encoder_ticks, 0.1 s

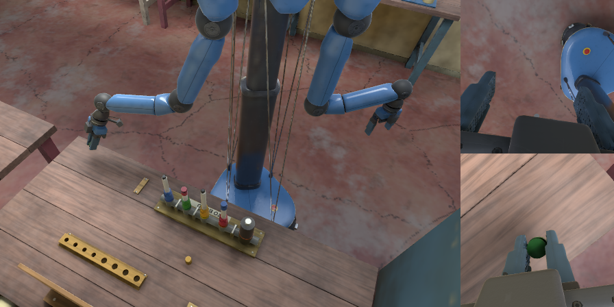R joints 99 15 74 20 -66 -44, 69 -755 63, 26 -43 -87, -86 -51 0, 22. L joints 85 -9 122 0 -113 -70, 105 500 142, 0 0 -100, 26 -97 0, 94. Torso joints 835. Base. Camera 980 -251 1135, -61 7 -79, 8 100 3
3171,2223,2886,2279,1293,1547,22,3015,1943,3440,2050,763,1253,94,835,0,0,2048

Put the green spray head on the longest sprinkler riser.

3170,2220,2892,2280,1290,1548,1,3016,1942,3441,2050,763,1253,94,835,0,0,2048
